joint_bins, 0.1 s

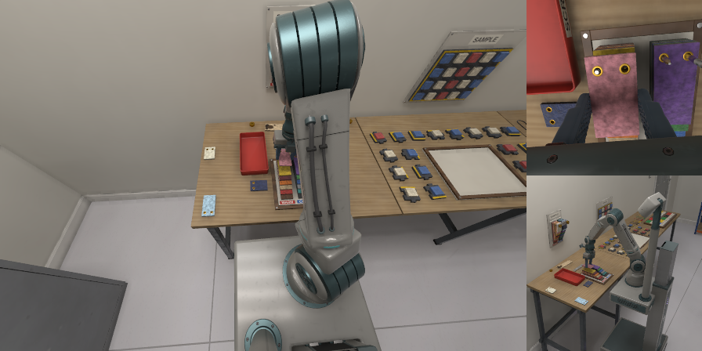R joints -26 24 -31 123 28 38 -24, 476 17 102, 3 8 -100, -3 -100 -8, 47. Torso joints 496. Base. Head -5 56. Camera -6 144 695, 56 -5 -83, -9 -100 0

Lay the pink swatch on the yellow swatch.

129 130 129 128 130 126 126 85 128 128 128 128 128 128
